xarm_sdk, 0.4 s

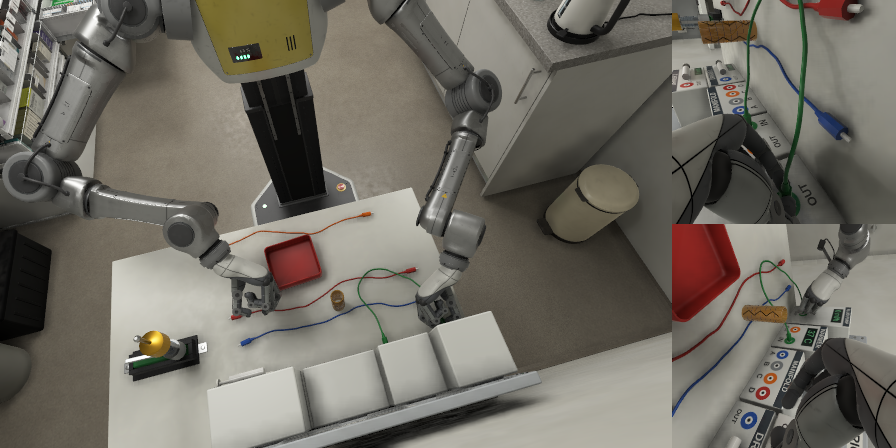R 651 -158 1029, 75 -17 -64, 15 99 -9, 9, tips 17 33 122, 18 70 123, 6 46 80, -11 44 71. L 763 245 927, 83 11 -55, -3 99 16, 0, tips 18 -38 121, 20 -60 123, 7 -49 68, -11 -47 60. Base. Camera 870 1 1811, -44 7 -90, 25 97 -5
right.set_servo_cartesian([650.5, -158.4, 1028.6, -171.9, 49.7, 177.8])
right.set_gripper_position(77)
right.move_thumb(16.7, 32.5, 122.4)
right.move_index(18.0, 69.7, 123.4)
right.move_middle(6.5, 46.4, 79.9)
right.move_ring(-10.6, 43.8, 70.9)
left.set_servo_cartesian([763.4, 244.8, 927.4, 163.8, 55.1, 168.3])
left.set_gripper_position(3)
left.move_thumb(17.7, -38.2, 121.3)
left.move_index(19.6, -60.5, 122.8)
left.move_middle(7.1, -49.0, 67.8)
left.move_ring(-10.9, -46.5, 59.9)
base.move(0.0, 0.0, 0.0)

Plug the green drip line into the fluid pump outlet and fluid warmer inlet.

right.set_servo_cartesian([652.0, -158.1, 1027.6, -171.9, 49.6, 177.8])
right.set_gripper_position(76)
right.move_thumb(16.4, 32.2, 122.4)
right.move_index(18.1, 68.6, 123.3)
right.move_middle(6.4, 46.7, 80.3)
right.move_ring(-10.6, 44.0, 70.7)
left.set_servo_cartesian([773.9, 245.2, 925.6, 163.8, 55.2, 168.2])
left.set_gripper_position(0)
left.move_thumb(21.7, -71.1, 103.6)
left.move_index(26.1, -30.4, 99.9)
left.move_middle(7.1, -49.1, 67.9)
left.move_ring(-10.9, -45.9, 60.4)
base.move(0.1, 0.0, 0.0)
